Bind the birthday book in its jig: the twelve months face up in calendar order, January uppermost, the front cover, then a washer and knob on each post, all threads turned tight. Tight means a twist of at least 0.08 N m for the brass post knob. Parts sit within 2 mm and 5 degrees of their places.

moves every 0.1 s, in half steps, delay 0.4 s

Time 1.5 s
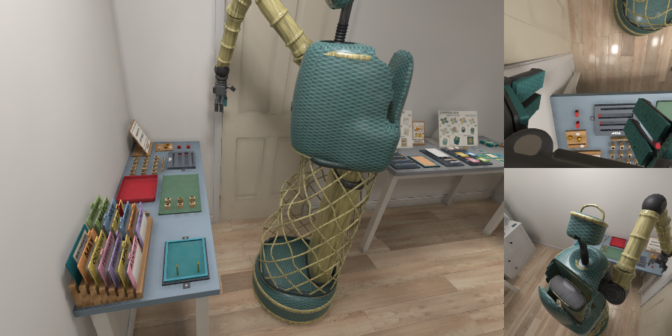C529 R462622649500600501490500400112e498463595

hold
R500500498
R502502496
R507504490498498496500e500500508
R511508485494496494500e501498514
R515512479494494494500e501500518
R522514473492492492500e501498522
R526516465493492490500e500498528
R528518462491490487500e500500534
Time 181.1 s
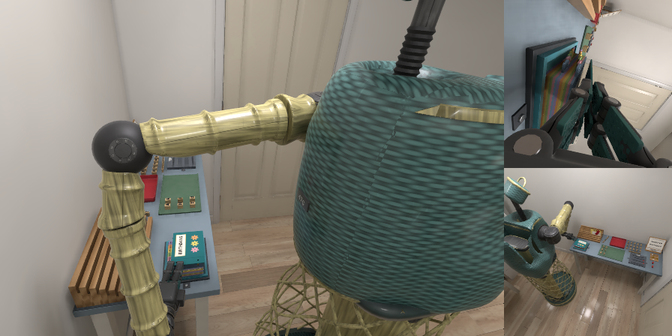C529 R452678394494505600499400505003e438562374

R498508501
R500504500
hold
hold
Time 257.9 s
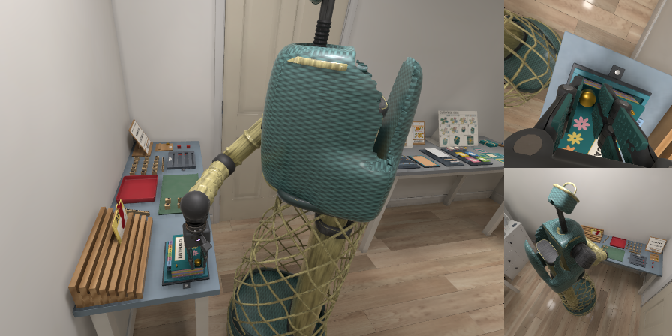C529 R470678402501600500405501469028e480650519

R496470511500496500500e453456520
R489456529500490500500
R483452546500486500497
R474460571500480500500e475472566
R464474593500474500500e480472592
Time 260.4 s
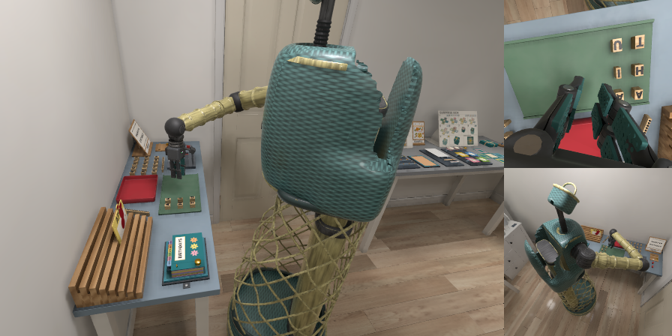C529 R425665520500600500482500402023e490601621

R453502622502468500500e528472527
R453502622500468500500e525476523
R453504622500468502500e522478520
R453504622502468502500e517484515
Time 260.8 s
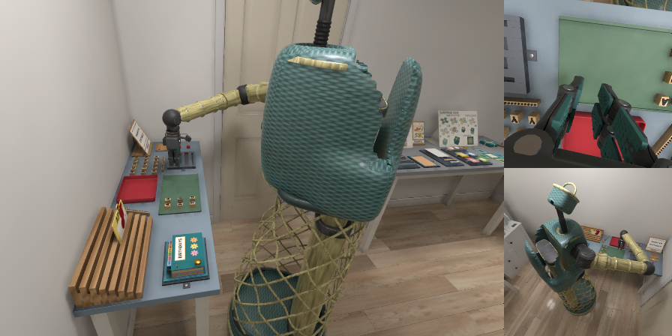C529 R414665547500600500507500400023e500592631

R453502622502468502500e508486509
R453504620500468500500e505490505
R453504622500468502500e498488502
R455506619502468502500e491490498
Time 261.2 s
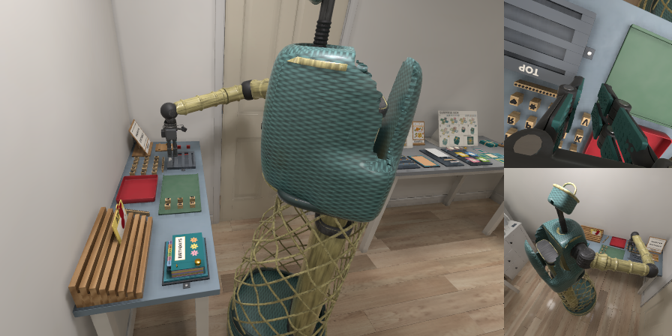C529 R404666574501600499531499405023e505587636

R456508615502470502500e484494493
R458512606502474502500e477500488
R462518593502478502500e474504485
R467524580502482502500e472510481
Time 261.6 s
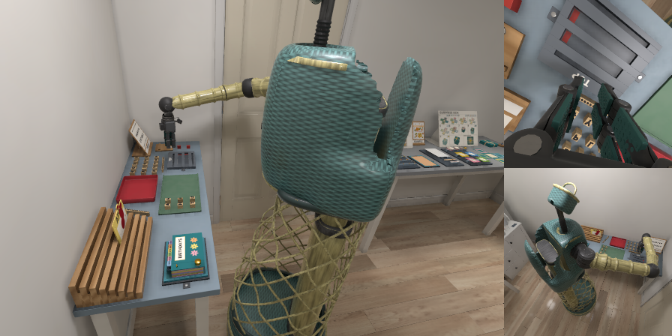C529 R394667601501600499553499415023e506584637

R473532567502488502500e473514479
R476540554502492502500e473518477
R482542544
R484540534502498502500
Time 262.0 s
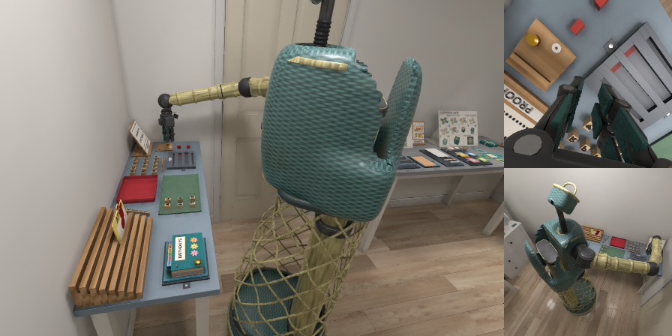C529 R385669625501600499569499428023e501584635

R490532520502498502500
R495526507
R498516500
R500508498
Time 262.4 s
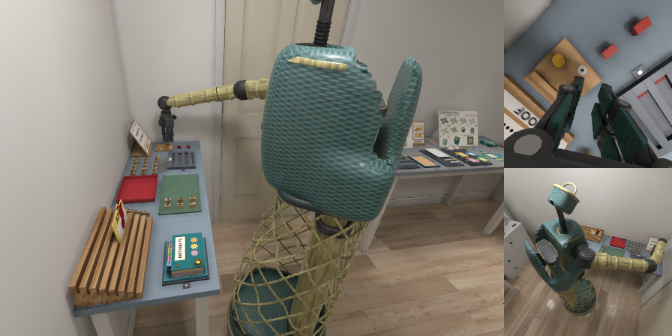C529 R380677638501600499574499433023e495588630

R499504496
hold
hold
hold
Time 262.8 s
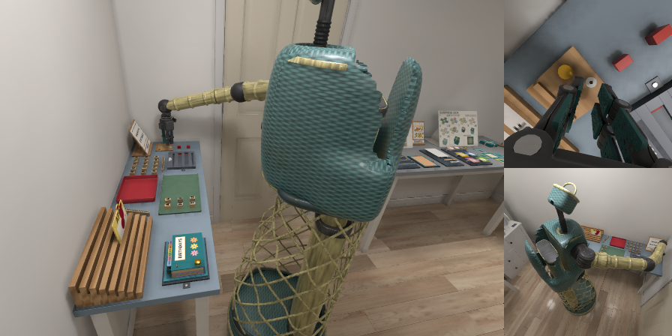C529 R378683642500600500574500433023e493590627

hold
hold
R500498498
hold
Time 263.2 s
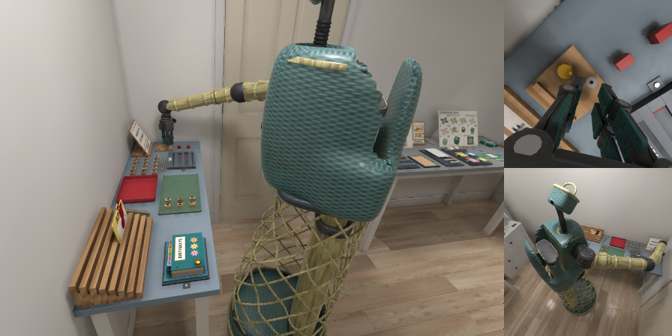C529 R378684642500600500574500433023e492590627

hold
R502498498
hold
R500500498
R502510498
R502522498
R502526500e496520491
R500522500
R500518500
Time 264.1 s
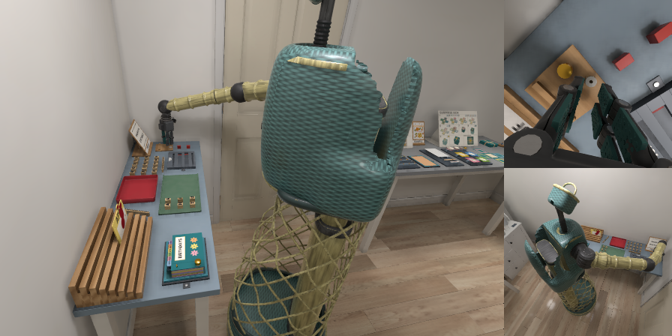C529 R378684641500600500574500433023e492590627

R500510498
hold
hold
R502498500500500500477
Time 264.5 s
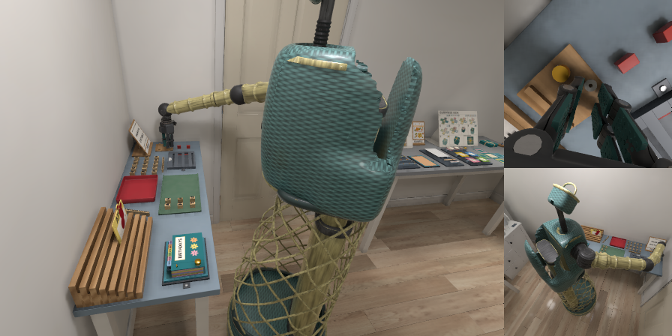C529 R378689641500600500574500433023e492593625

hold
hold
hold
hold
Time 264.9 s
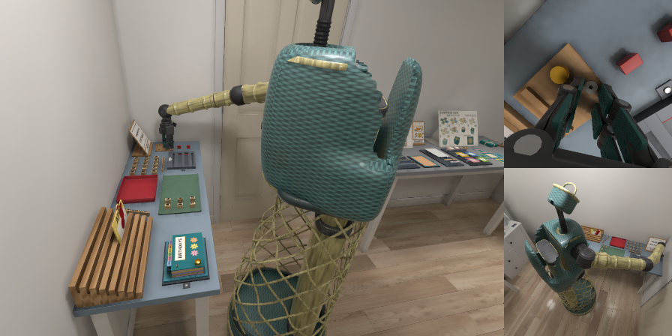C529 R378690641500600500574500433023e491594625

hold
R500496500500500500524
R500492498
R500492498
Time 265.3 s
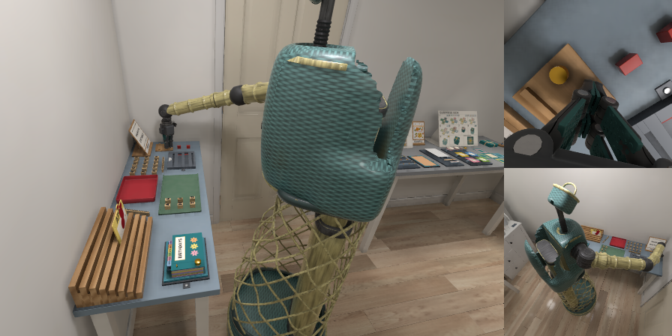C529 R379690641500600500574500433000e492594625

hold
hold
hold
R500504498
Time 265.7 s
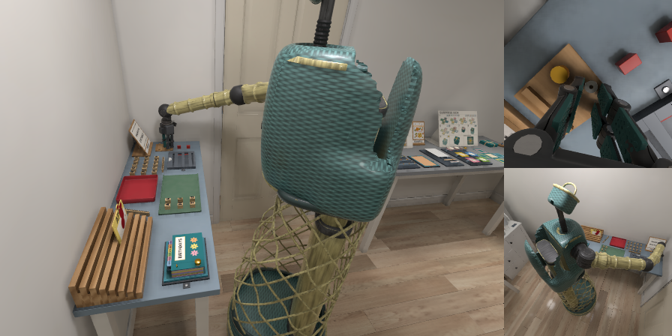C529 R378689641500600500574500433024e492593625

R500508498
R500508500
R500504500
hold
R502502500500500500490
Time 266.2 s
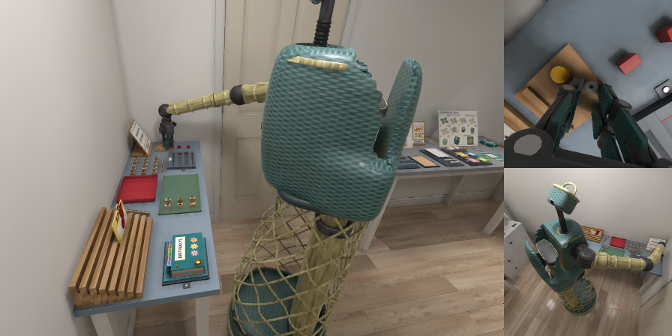C529 R378690641500600500574500433024e491593625

R502502500500500500476
hold
R500502498
hold
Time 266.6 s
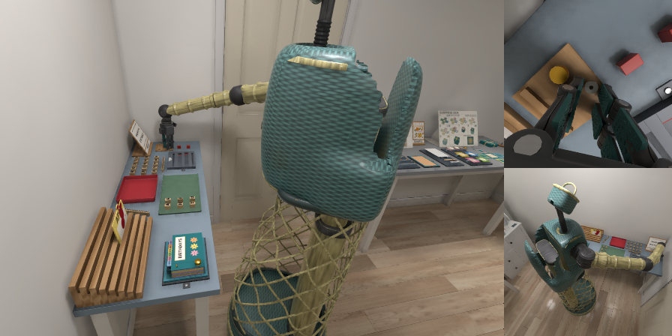C529 R378691641500600500574500433024e491594624

hold
R500492498500498500500
R501478496
R502454491500498500500e514482518
R505436487500496500500e521474524
R505426485500496500500e519468525
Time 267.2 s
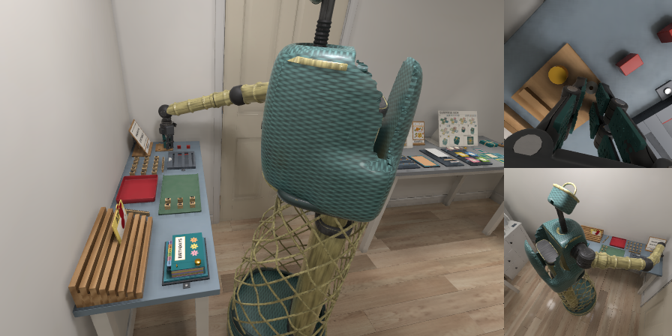C529 R379691641500600500574500433016e491594624

R505426485500496500500e517468523
R507432474498492498500e518468521
R512440461498490498500e518472521
R518452437500486498500e522480518
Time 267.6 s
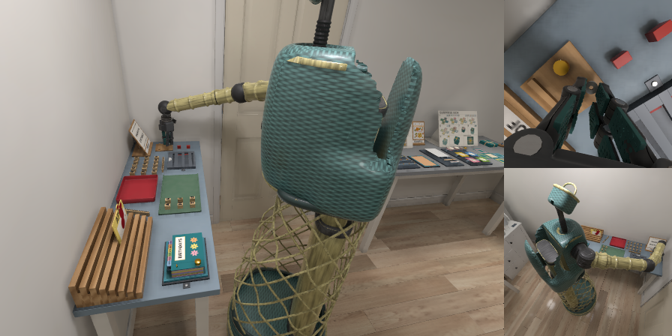C529 R379682640500600501576500435016e494590628

R526464415500480500500e526486519
R532474396500476500500e522490516
R537484382500472498500e516496511
R540488374498470498500e509500506
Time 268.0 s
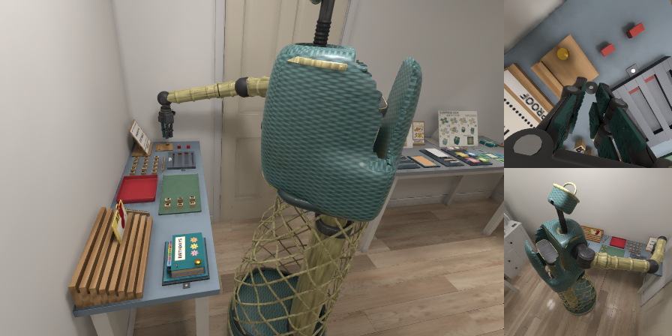C529 R381668634500600500579500439016e499583633

R540490374498472498500e502500502
R540490374498472498500e495500497
R540490374500470498500e488502492
R540492374500470498500e484506489
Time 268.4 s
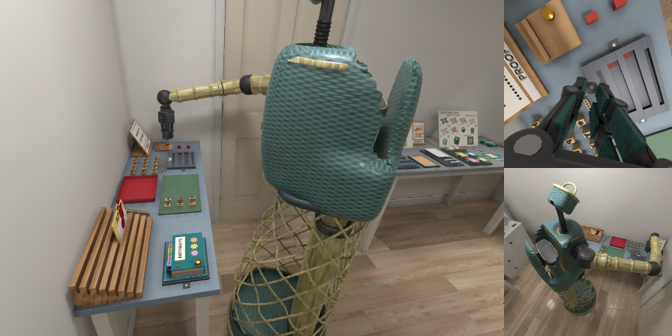C529 R388661613499600501589501454016e504580637

R539492372498472498500e479508486
R539492372498472498500e472506481
R540494374500470498500e465506477
R540496374500470498500e460510471
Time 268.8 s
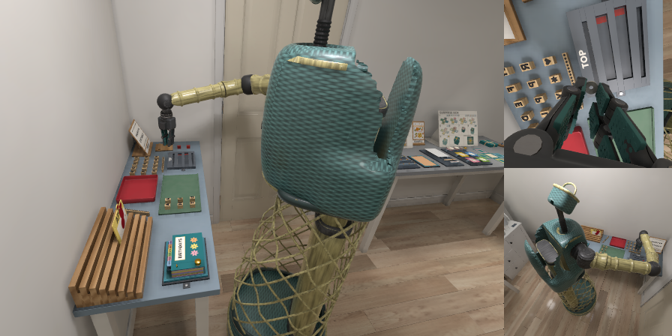C529 R396659586499600501597501474016e504580637

R540498374500470498500e457512468
R540500374498472498500e454512462
R540502376500472500500e450514457
R540500374500472500500e445516450
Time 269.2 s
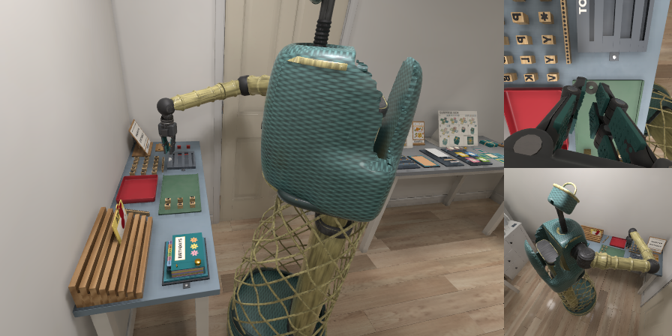C529 R405657559499600501600501496016e498581633

R538500376500472498500e442514446
R540500374498470498500e441516439
R540500376498470500500e442516434
R540500376500472500500e438514427
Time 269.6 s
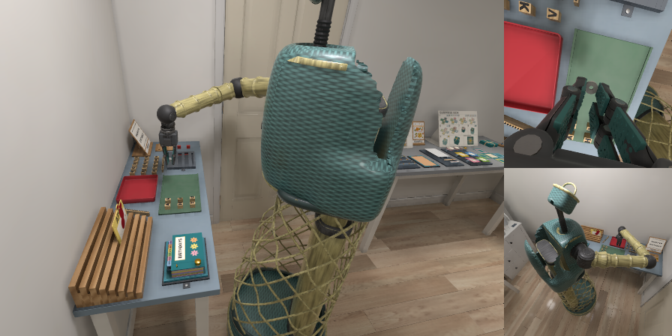C529 R414657531500600501598500518016e488584625

R538500376500472500500e439516421
R540502376500472500500e440516414
R540504376500472500500e443516410
R540504376498472500500e446514403
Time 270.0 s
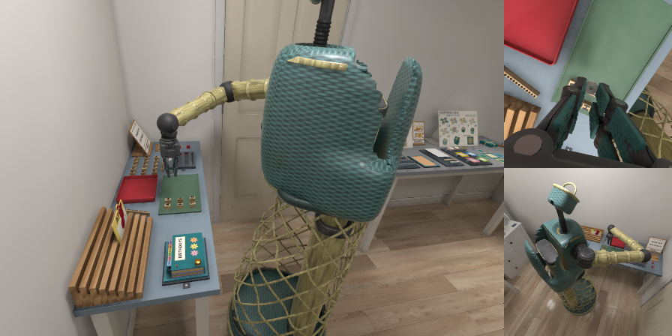C529 R422657504500600500592500539016e475587612

R539504378498472500500e451516400
R540504376500470498500e452512393
R540504376500470500500e457512388
R538504376498472500500e463510387
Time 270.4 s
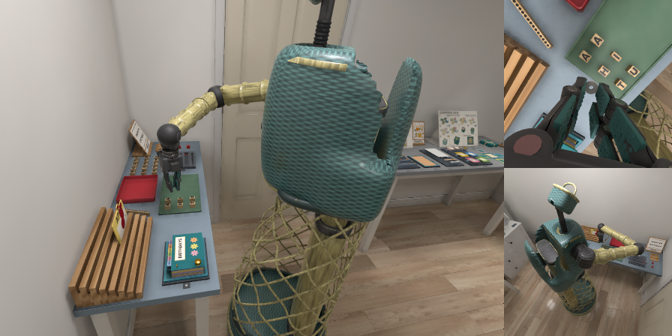C529 R431658477500600501582500558016e461591593

R540504378498472500500e469510386
R539504380498472500500e476512382
R537506382498474500500e483510385
R535510391498478500500e488508392
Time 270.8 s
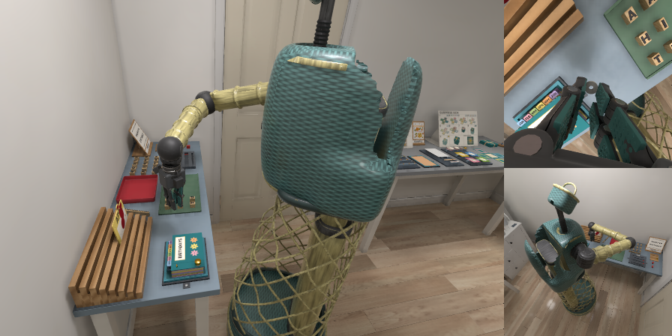C529 R440659449500600501567499574016e450593569

R533514401500482500500e494510401
R528518417498486500500e501514416
R524522428498490500500e504514430
R519526441498492500500e507514442
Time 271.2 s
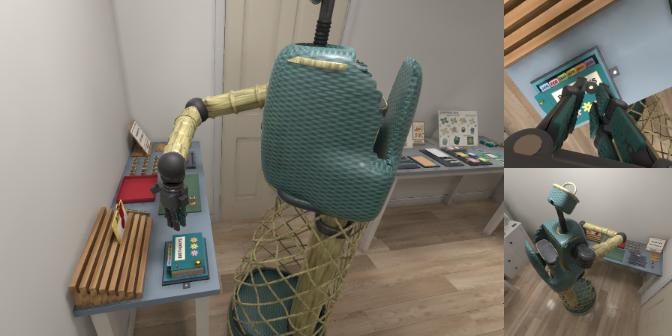C529 R448660423500600500550499587016e445595543

R515526454e507512454
R509522472e507512472
R505520485500498500500e505510485
R501514496e504508497
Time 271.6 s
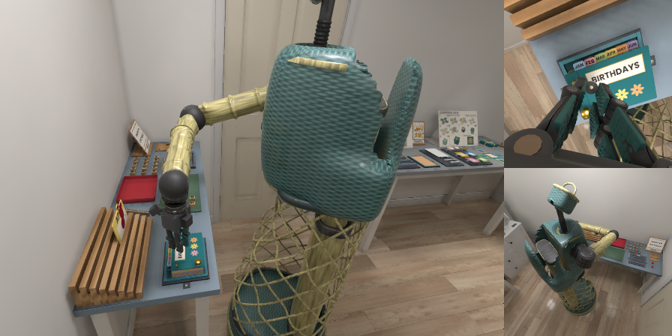C529 R455664404500600500540499592016e444598523

R500508500
R500504500
hold
hold
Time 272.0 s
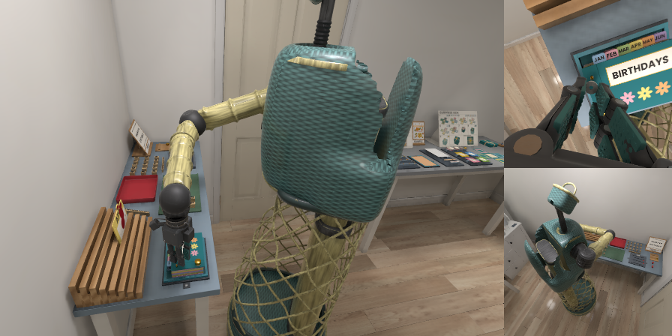C529 R457669396500600501537499593016e446600516

hold
hold
R500500502
hold
hold
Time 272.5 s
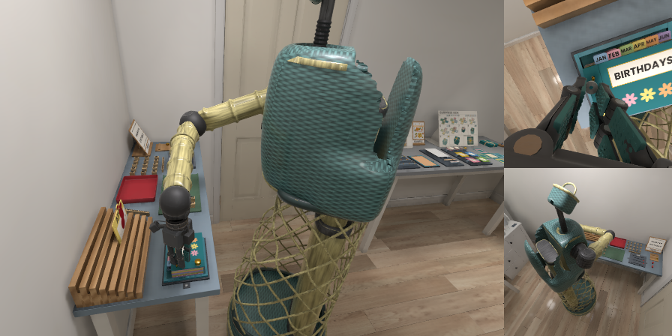C529 R457670396500600501537499593016e446601516

hold
R498504502
R498508502
R498514502
R499520504e505512505
R499520504e505514505
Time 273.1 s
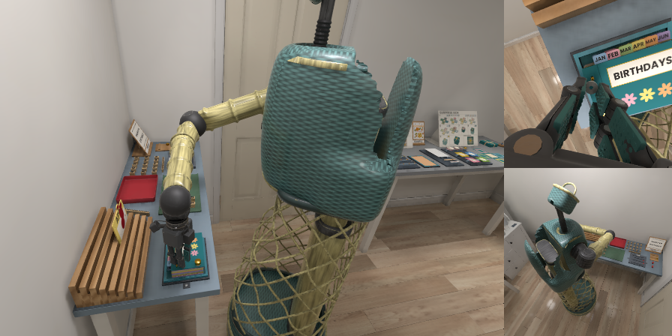C529 R457670396500600500537499593016e446601516

R498518502e503510504
R500512500
R500508500
hold
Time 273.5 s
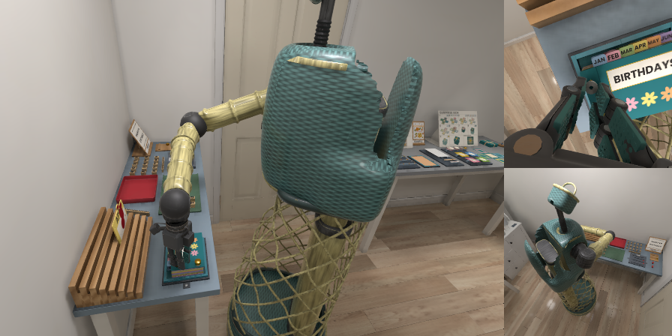C529 R456674397500600501537499593016e447602516

hold
hold
R500504500
R500508500
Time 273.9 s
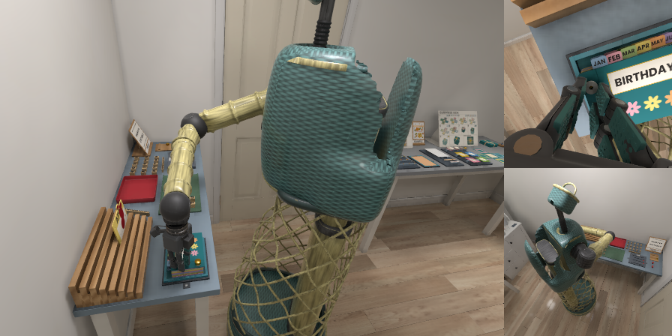C529 R456677397500600501537499593016e447604517

R502512498
R500514500
R500510500
R500508500
hold
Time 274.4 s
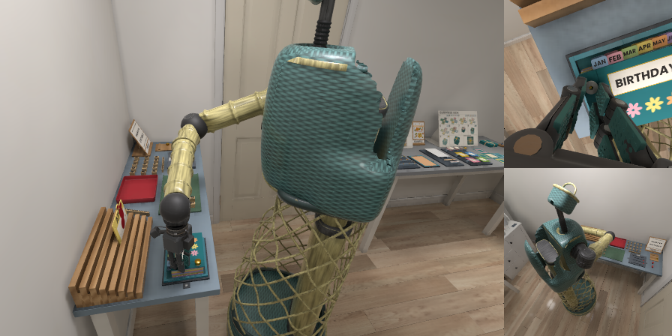C529 R456678397500600501537499593016e447604517

hold
R498506500500500498510
R498502500500500498509e505510505
hold
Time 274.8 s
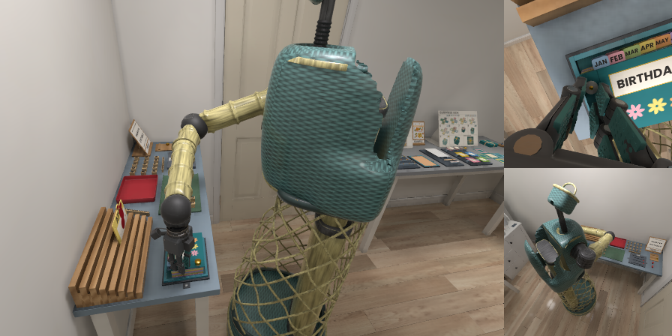C529 R456679397500600501537500593016e447604516

hold
hold
hold
hold
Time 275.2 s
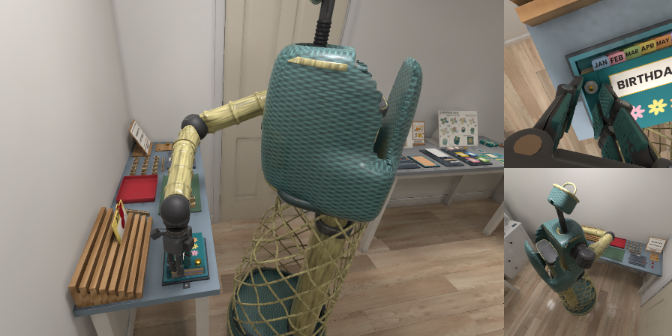C529 R456679397500600501537499593026e448605516

R499486506
R497472515
R491458528498502502500e490480531
R486452544e489478547
R477460570500502500500e490478571
R470474592e494480591
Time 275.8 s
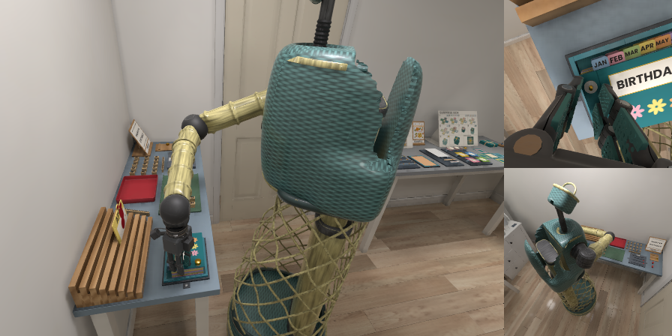C529 R456678398501600500537499593026e447604517

R463488611502502498500e500482610
R461494622502504498500e507482617
R460498624e514480620
R460498624500502500500e520478618
